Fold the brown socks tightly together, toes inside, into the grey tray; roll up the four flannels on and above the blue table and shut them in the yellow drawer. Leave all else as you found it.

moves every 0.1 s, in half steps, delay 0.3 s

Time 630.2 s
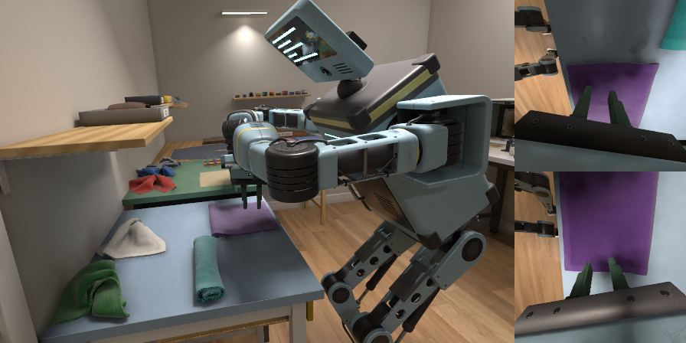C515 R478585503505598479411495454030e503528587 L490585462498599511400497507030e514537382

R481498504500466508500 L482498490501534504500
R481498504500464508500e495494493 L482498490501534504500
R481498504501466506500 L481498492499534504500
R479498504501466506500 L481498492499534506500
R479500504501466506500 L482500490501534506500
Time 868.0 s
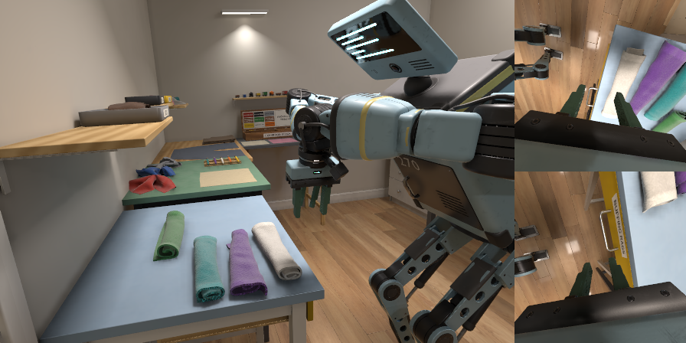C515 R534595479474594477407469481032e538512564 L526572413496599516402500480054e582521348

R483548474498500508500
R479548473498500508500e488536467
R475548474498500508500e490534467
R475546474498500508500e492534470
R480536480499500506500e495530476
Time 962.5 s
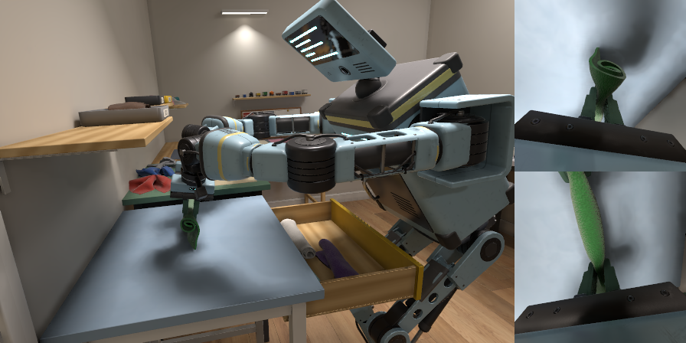C515 R441586477484598488404482480014e497533544 L448586446477595521404481480014e523536391

R541498529502500492500 L539496528502500492500
R542498527502500492500 L541498529502500492500
R540500526501500494500 L539498528501500494500
R533500521501500494500 L533500521501500496500
R524500515 L524500515501500496500
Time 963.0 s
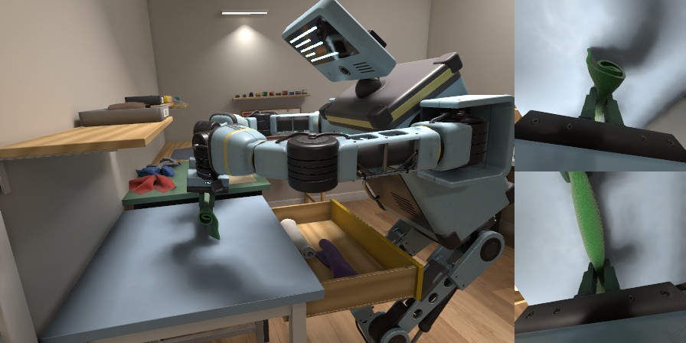C515 R453584486490599490403488480013e500533557 L459584454484596523403489480014e524535388

R511500506 L513500507
R504500503500500498500 L504500503
hold
hold
hold
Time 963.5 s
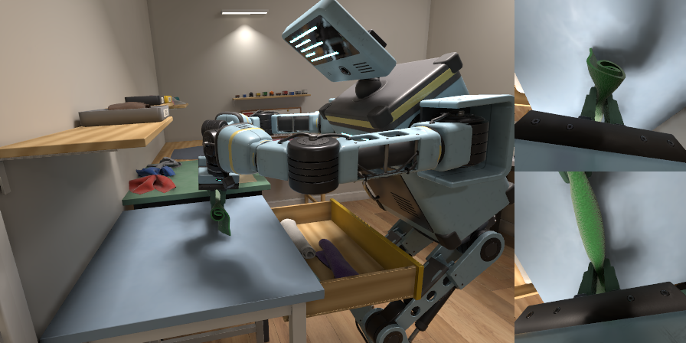C515 R458584489493599490403491479013e501533562 L465584458486596523403491480014e524535388

B494501500
B481502500
B465503500
B452504500
B445505500
B444505501
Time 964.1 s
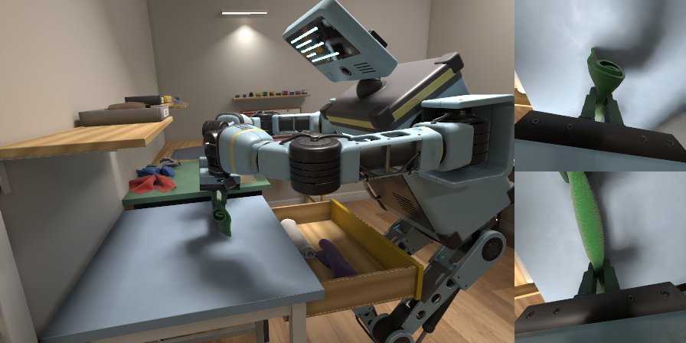C515 R461585489494599490402492479013e504533562 L467585458487596524402492480014e527535388

B448504501
B456504500
B469503500
B484501500
hold
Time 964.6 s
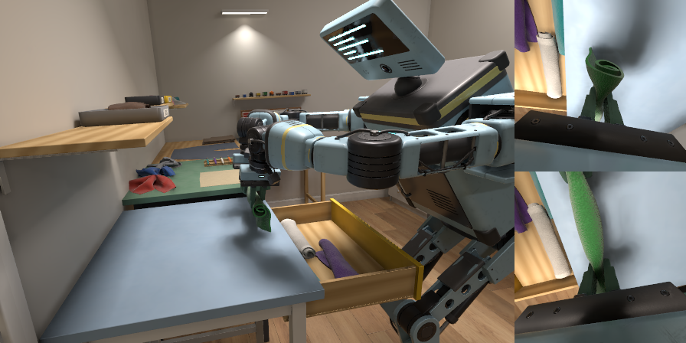C515 R490584492493599490403491479013e532533565 L496584461486596523403491479014e556535391

hold
hold
hold
hold
hold
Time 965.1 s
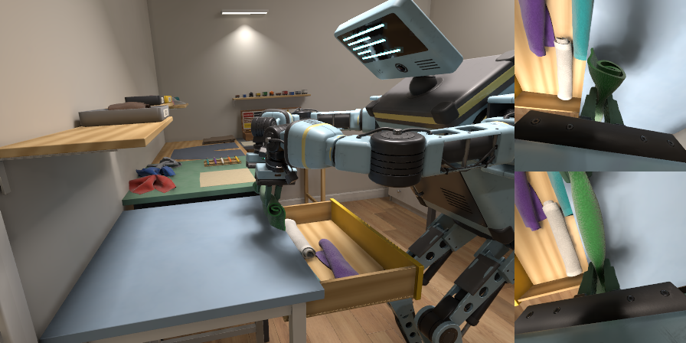C515 R498584494493599490403491479013e541533566 L505585462486596523403491479014e564535392

hold
hold
hold
hold
hold
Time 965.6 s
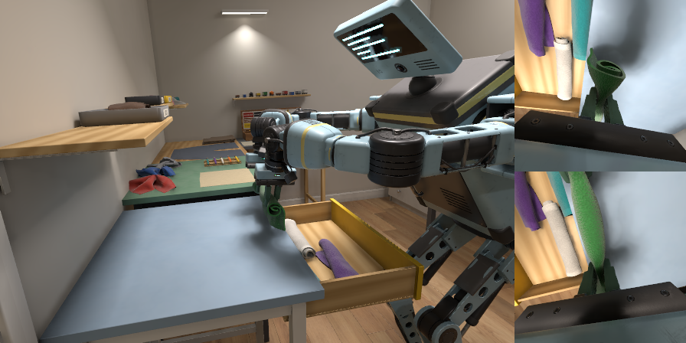C515 R498584493493599490403491479013e541533566 L505584462486596523403491479014e564535392

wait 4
R509500504 L509500504
R522500511 L522500511
R535500517 L535500517
R543502521 L545502521
R547504522 L549502522
R547504522 L549502520
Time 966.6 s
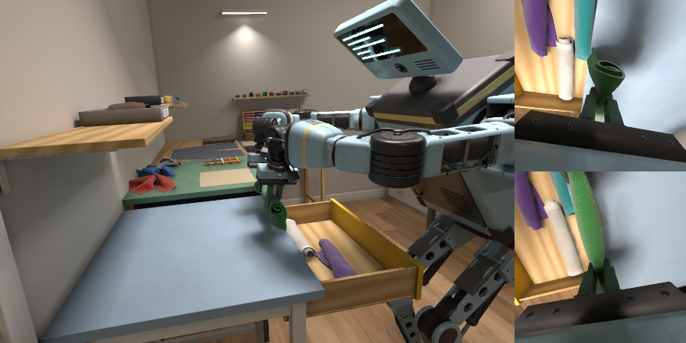C515 R501584495493599490403491479013e542533568 L507584463486596523403491479014e564535391

R547504520 L549504520
R549506520 L549506522e501496496
R547510520 L549508522
R545512519 L549508520
R545512519 L547512518
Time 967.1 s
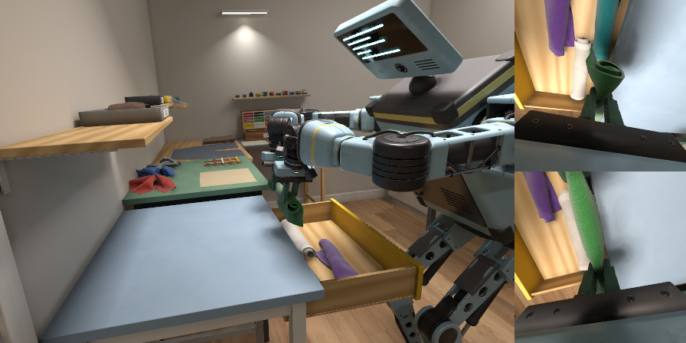C515 R514585501493599490403491479013e547534579 L521585470486596523403491479014e565536389

R545516519 L545516519
R543520517e519500528 L545520519
R543522517 L545522519
R542522517 L543524517
R540526514 L544526515
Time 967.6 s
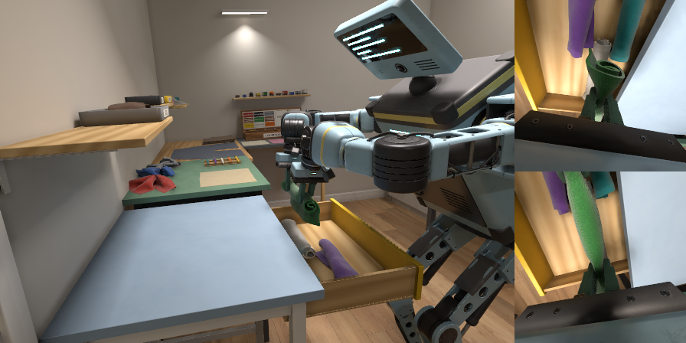C515 R526588506493599490403491479013e551535586 L533588474486596523403491479014e565537388

R536530513 L540530514
R533536511500500500500 L538536512e501516506
R529540510 L533540511e501516506
R527542508500500502500 L529540510
R521546506 L523546507500500502500
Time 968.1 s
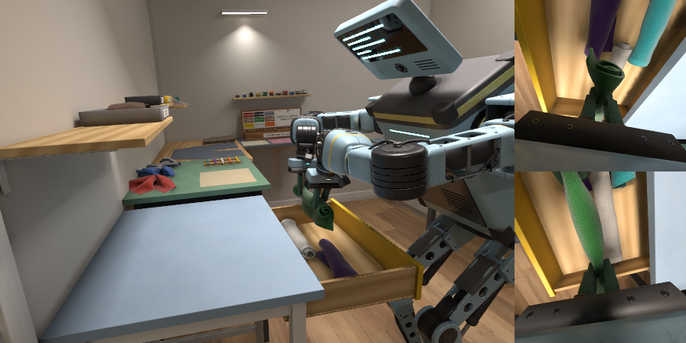C515 R537595510493599490403491479013e556538591 L545595479486596523403491479014e565542390

R513548505 L517548506
R509552504 L512552502
R506550501 L506550501
R502540500 L502542500
R502528500 L502530500
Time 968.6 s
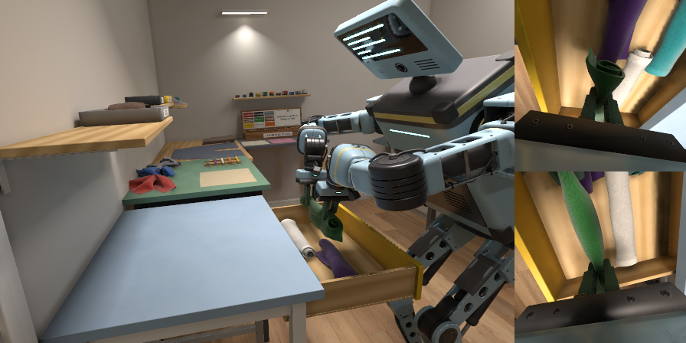C515 R543608512492599490403490479013e559544594 L552608481485596523403490480014e566550392

R502516500 L500514500
hold
hold
hold
hold
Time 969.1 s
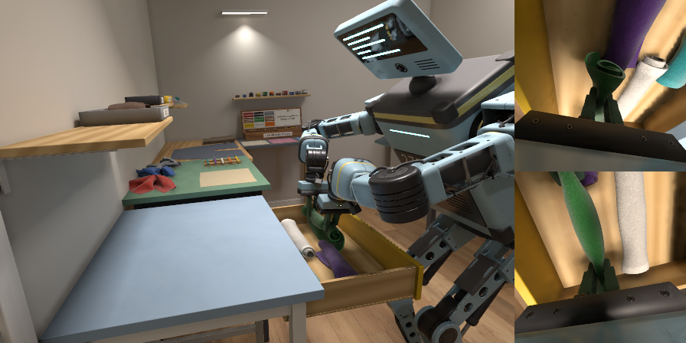C515 R544617512492599490403490479013e560548593 L553617482485596523403490480014e567554392

hold
L498500500
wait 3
R502502500 L502504500
R504506501 L506506501
R508510502 L510510502
R510512502 L512512500500500498500
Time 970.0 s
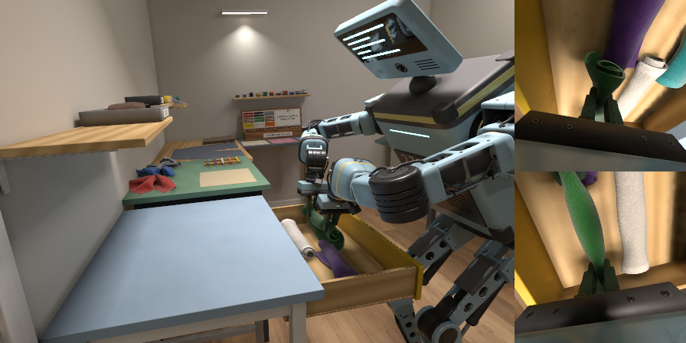C515 R544617512492599490403490479013e560547593 L553617482485596523403490480014e567554392

R512514502498502498500 L512514500501500496500
R512514502499502496500 L512514502501500496500
R512512502502500492500 L514512503502502492500e500502500
R514512503502500488500e493498493 L514512503502502490500
R516512503502500488500 L514512503502500488500
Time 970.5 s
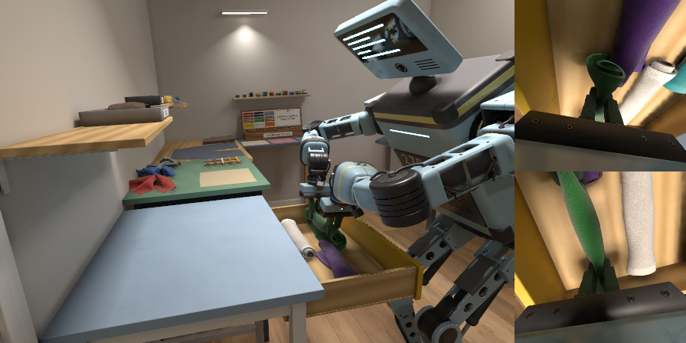C515 R547620513493599489402491480013e561549594 L556620482487596524402492480014e568556393

R514512503502500488500 L516512503502500488500
R512510502502500490500 L512510502502500490500
R510506502501500494500 L508506502501500494500
R506504501 L504502501501500496500
R502502500500500498500
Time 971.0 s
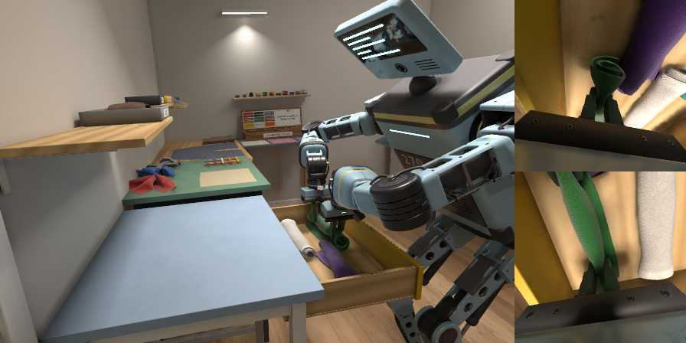C515 R550623514503600491402502480013e560550593 L560623483496597526402502480014e569558393

hold
hold
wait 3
R502502500501500496500 L502504500501500496500
R504506501502500492500 L506506501502500492500
R504510501503500486500 L508510502503500486500
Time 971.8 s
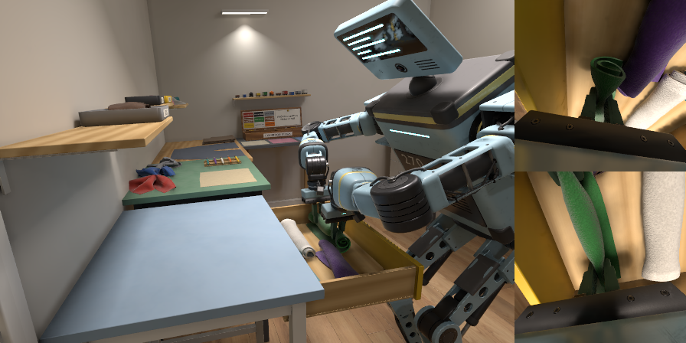C515 R551624514505600492402503480013e560550593 L560624483498597526402503480014e569559393

R506510501504500482500 L508510502504500482500
R508510502504500480500 L508510502504500482500
R508510502504500480500 L508510502504498482500
R508510502506498483500 L508510502504500480500
R506508501506498483500 L506508501506500481500
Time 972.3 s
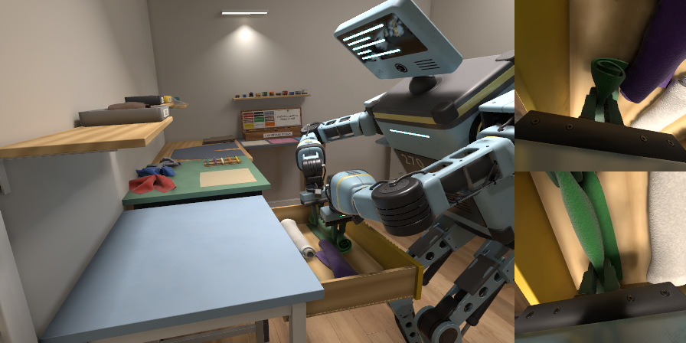C515 R552626514516599494403514480013e558551590 L562626483508596528403514480014e570561393

R506508501504500482500 L506508501506500483500
R506508501504502482500 L506508501504500482500
R506506501503500484500 L506504501503500484500
R504504501502500488500 L504504501502500490500
L502504500501500494500
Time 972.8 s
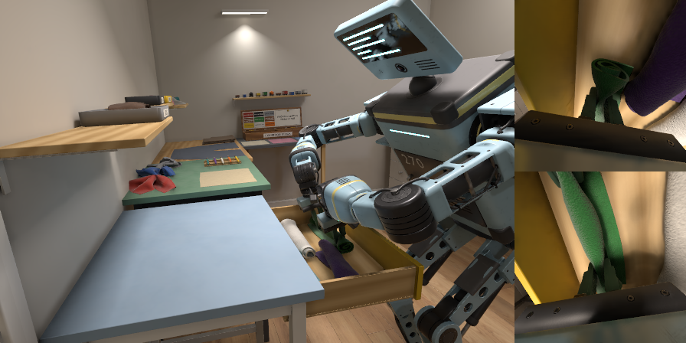C515 R554628514530595498406529480014e556553587 L563628484523592532406530481014e571565393

L502502500
hold
hold
R500500500
hold
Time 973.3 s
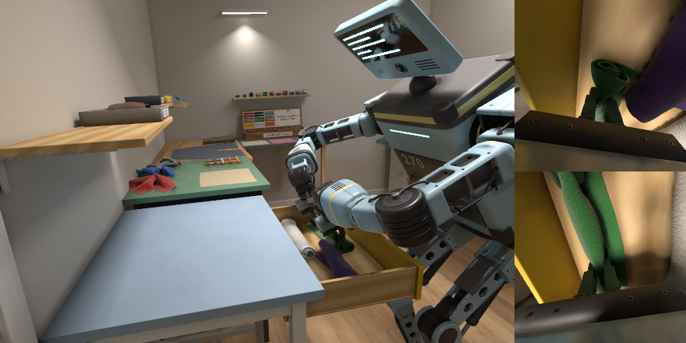C515 R555628514538592499409537481014e555554585 L564628484530589534409538481014e572567393

hold
hold
R500500500
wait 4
R500504500500500500503 L500502500498500502500
R500506502500500500508 L500502500498500502507
R500504502500500502500
R498500502500500502507 L498500498500500502512
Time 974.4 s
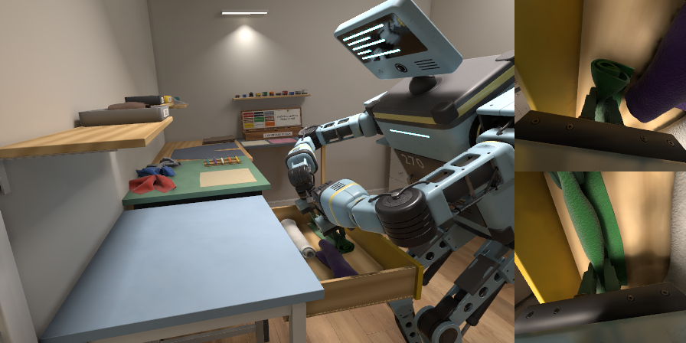C515 R554628514538592499409537481014e555553585 L564628484530589533409538481014e572567393

R498500500500500502500
R496500499500500502507 L498500500498500502518
R496500499500500502500 L498500500498500502500
R496500501499500504506 L498500500497500504506
L498498500
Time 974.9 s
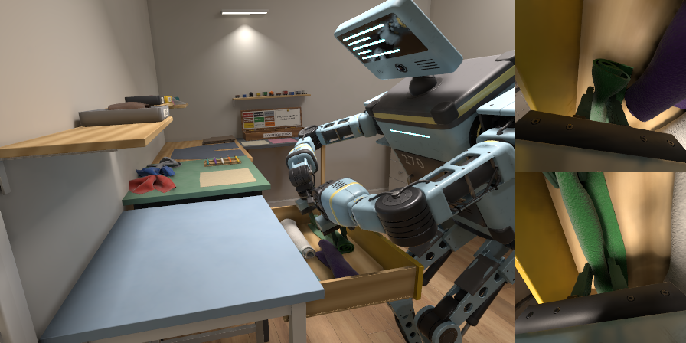C515 R554628514537593499409536481034e555553586 L564628484529590533409536481031e572566393

R498500500499500504507 L498500500499502504506
R498500500499500504500 L498500500499500504500
R496500499499500506507 L496500499499500506507
R498500500498500508500 L496498499498500508500
R498500500498500508506 L498498500499500506506
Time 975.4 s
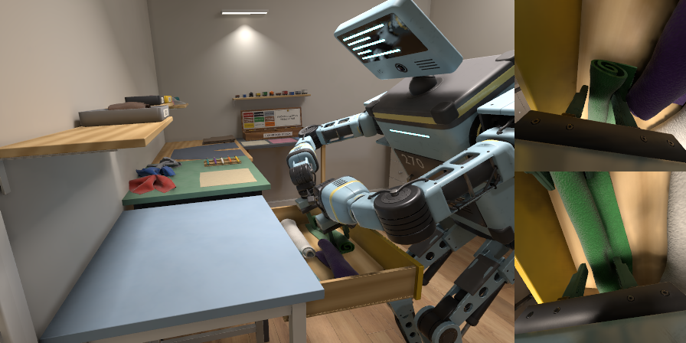C515 R554628514534594498408533481047e555553586 L563628484526591531408533481044e571565393

R498498500499500506500 L498498500499500506500
R496498499497500505506 L496498499498500508506
R496494499496500507500 L496494499498500508500
R496488499498500510500 L496488499498500508500
R496478499498500510500 L498478500498500510500
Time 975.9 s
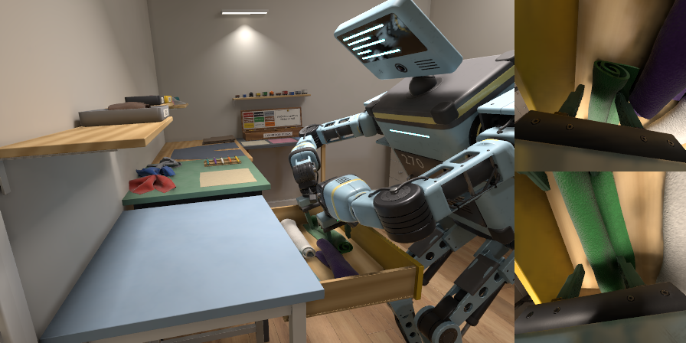C515 R553627514528596497406527480066e557552588 L563627483519593530405526480063e571564393

R496470499498500508504 L498470500498500510504
R498466500498500508500 L496466501498500508500
R498466500498500508500 L496464499499500506500
R496466497499500506500 L498464500499500506500
R496466497499500506500 L498466500499500506500
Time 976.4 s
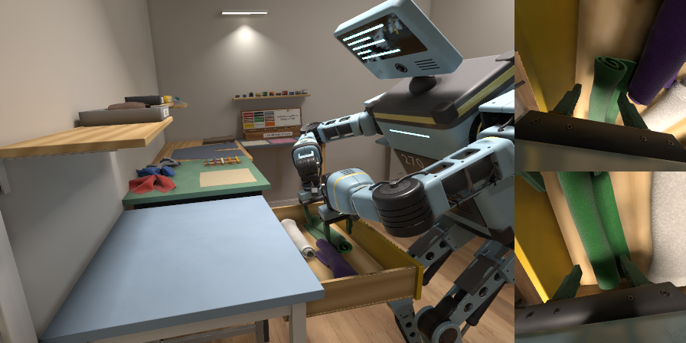C515 R552622514520598495404519480070e558550590 L562622483512595528404518480067e570561392

R498464498499500506500 L498466498499500506500e492472498
R498464498499500506500 L496466497499500506500
R499466496499500504500 L496464497499500506500
R496468497499500504500 L498466498499500504500
R496472497499500504500 L499472496499500504500
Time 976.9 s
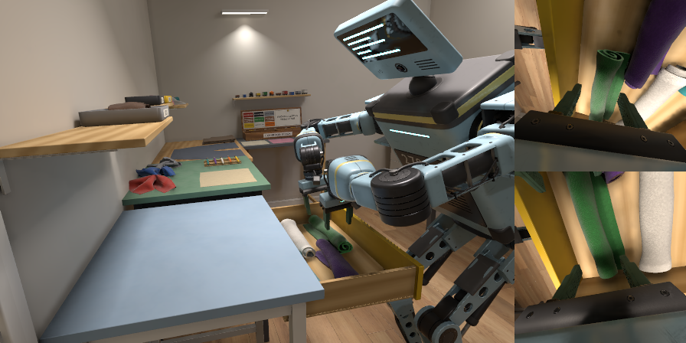C515 R551611513513599493403512480070e558545593 L561611483506596527403512480067e567553391

R500482498499500504500 L498482498
R500490498 L498490500500500502500
hold
L500500500
hold
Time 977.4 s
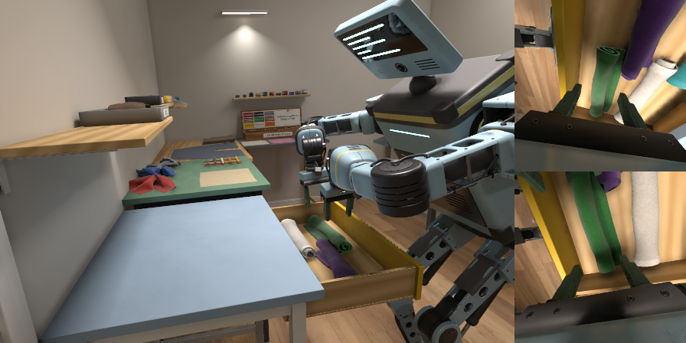C515 R551605513510599493402508480070e558543593 L560605482503596526403509479067e567549391

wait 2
R502506502500500500495 L502506502500500500496
R505512505500500500482e502496502 L503512507498500500484
R507518507 L503518513496502499500
R506522509498500500487 L505522515496502499487
R508526510 L505526513
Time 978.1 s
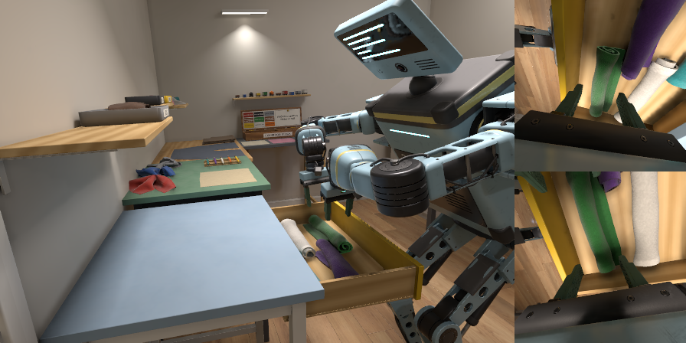C515 R551606513510599493402509480059e558543593 L561606482503596526402508480056e567550391

R509526508498500500487 L504528511496500499488
R505526505 L504526511496500499500
R505528505498500500487 L504528509496500499487
R504528503 L503528505
R504528503 L502528502498500500500
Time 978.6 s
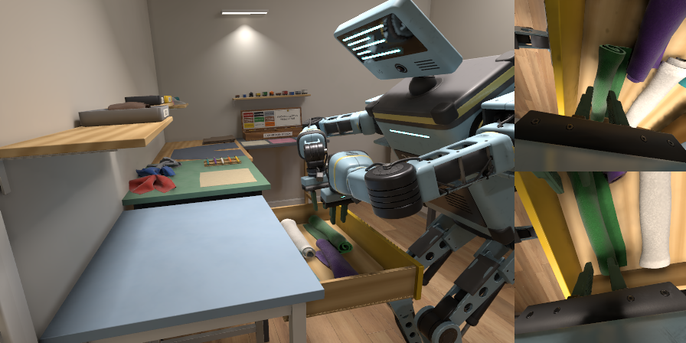C515 R553612515511599491403509479026e561545595 L562612486504597523402508480026e566553396

R502528500 L502528502498500500500e500506508
R502530500 L502530502
R500532500 L500530500
R500530500 L502530498
R502524500 L500524500500500500497
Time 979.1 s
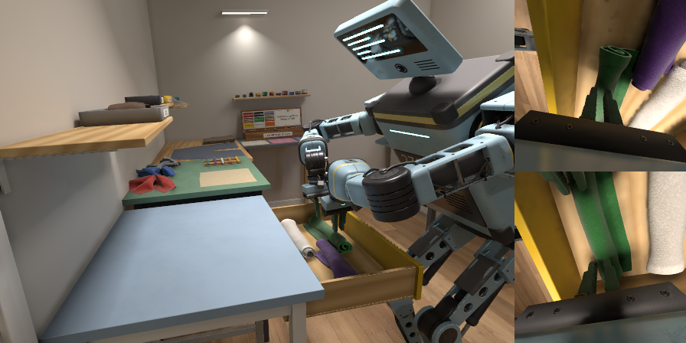C515 R554620516511599491403509479014e562548596 L563620487504598521402508480013e566556399

R500518500498500500497 L500516500
R500510500 L500508500
L500504500500500500503
hold
hold
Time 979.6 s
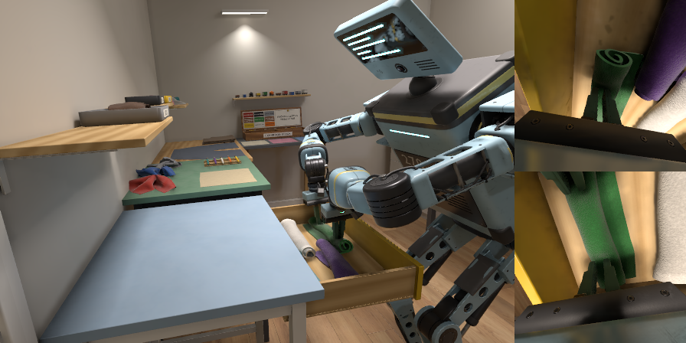C515 R554626516511599490403509479011e562551595 L563626487504598521402509480010e567560400

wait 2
R496500499 L496502497
R492500498 L495502497
R488500498 L490502498
R484500497 L488502498
R482500496 L486502497
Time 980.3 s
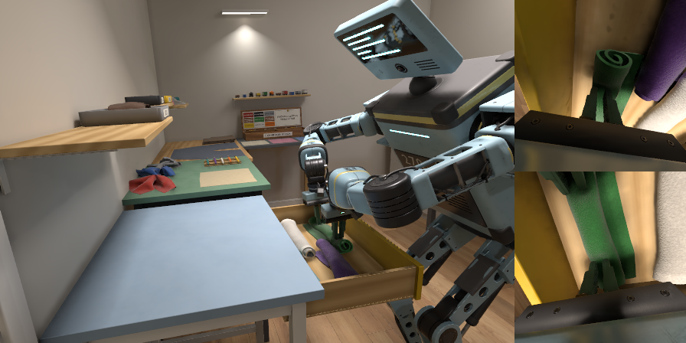C515 R554626516511599490403509479011e562551595 L562626487504598521402508480013e567560400

R484500497 L486500497
R486500497 L488500498
R484500497 L488500498
R484500497 L486500497
R484500497 L486500497498500500500
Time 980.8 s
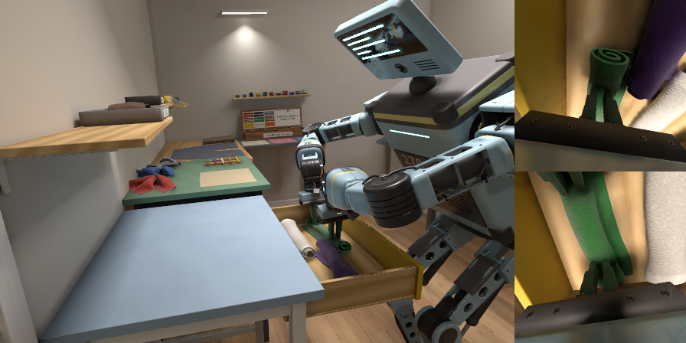C515 R550626515511599490403509479011e561551594 L559626486504598521402509480013e567559400

R484502497 L488500498
R484502497 L488500498
R484500497500502502500 L488500498500500502500
R484500497e493492494 L486500497
R484500497 L488500498
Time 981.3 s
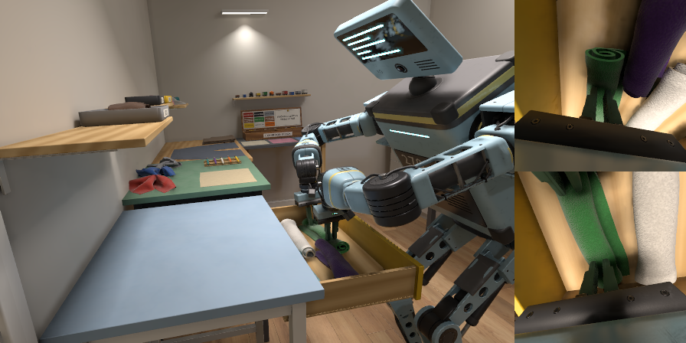C515 R546626514511599490403509479011e560551592 L556626486505598520402509480013e567559400

R484500497 L488500498
R488502498 L490502498500500502500
R490500498500498502500 L492502498
hold
hold
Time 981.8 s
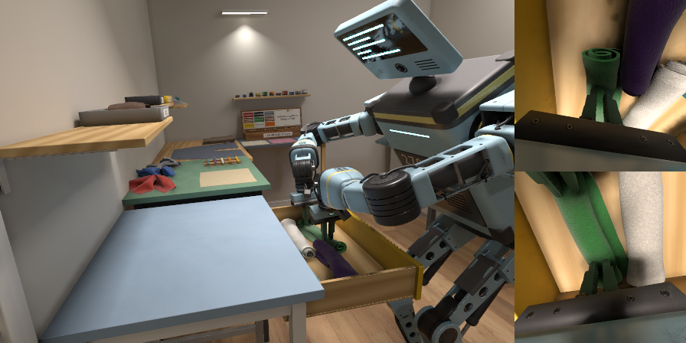C515 R542626513510599490402508480011e558550591 L553626485504598520402508480013e567559400

L500500500
hold
L500498500
R500494502 L500492500
R500484502 L500484500
R500472500500502500500 L500472500502500500500
R502464498500502500503 L500464500
R502462498 L500462500e493474494
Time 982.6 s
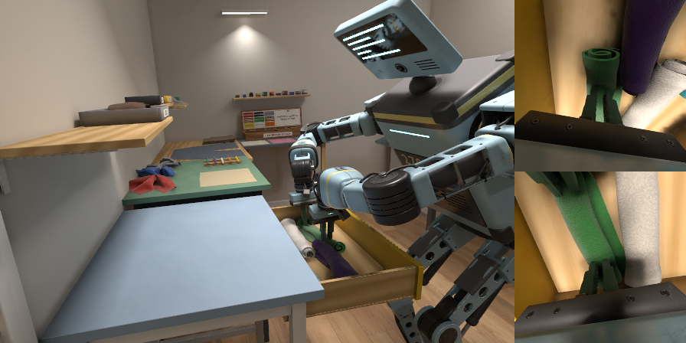C515 R541626513509599490402507479011e558550590 L552625485503598519402507480013e567558400

R502462498500500502503 L500462498500500500504
R504462499 L501462496500500502500
R507462495 L501462494500500502503
R509464494500500502500 L500462490500500502500
R514466493500500502504 L500466488500500502500
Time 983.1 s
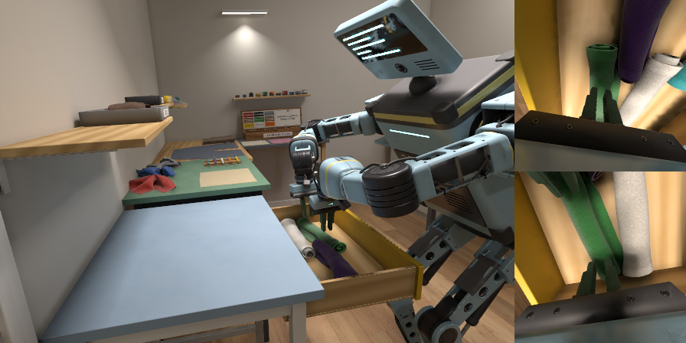C515 R541616513509599489402506480017e558547592 L552616485503598520402507480016e565553398

R516466493500500502500 L501466486500500502500
R516468493 L501468486500500502503
R512474492500500502500 L502474488
R509482494 L502482492
R505490497 L501490494
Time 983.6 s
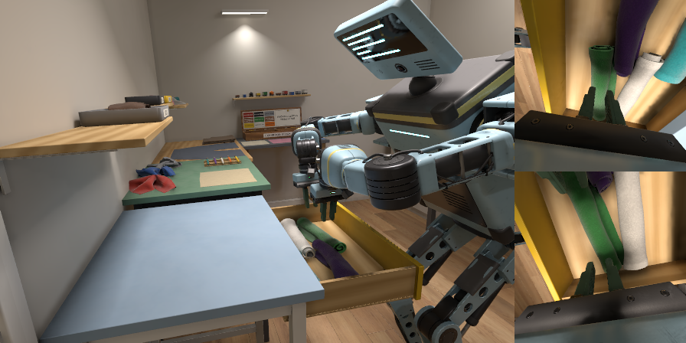C515 R544606512507599489402504480021e558543593 L552606482500598520402505480019e565548395

hold
R500500500
hold
hold
hold
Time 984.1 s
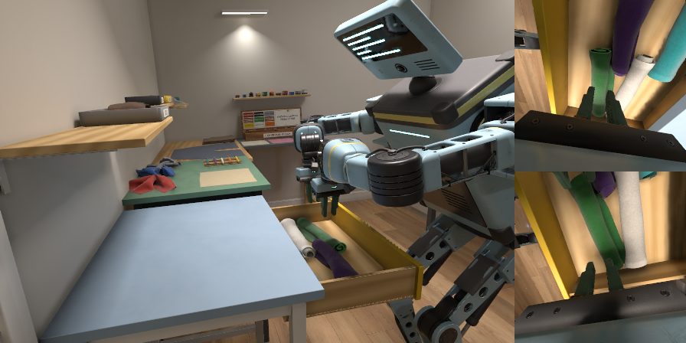C515 R546602510506599489402504480021e558542593 L553602480500598520402504480022e565545393

L500502502
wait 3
R506498491502500500500 L503492486500500502503
R514494482502500500503e485494483 L506484473500500502507
R524490472504498501500e478496477 L507476456500500502500
R529490467504500501503e474500468 L507472444500500502505
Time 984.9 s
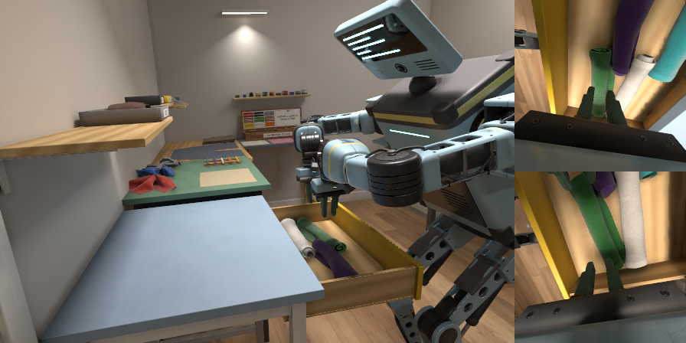C515 R546602510506599489402504480021e558542593 L553602480500598520402504480022e565545393

R531490466504500499500e471500461 L508470440500500502500
R531490466504500499500 L506470440498500502505e522476443
R533492468 L506472438498500502500e523472446
R533496470504498501500 L508472438500500502505
R535496470504498499503 L509476436500500502500
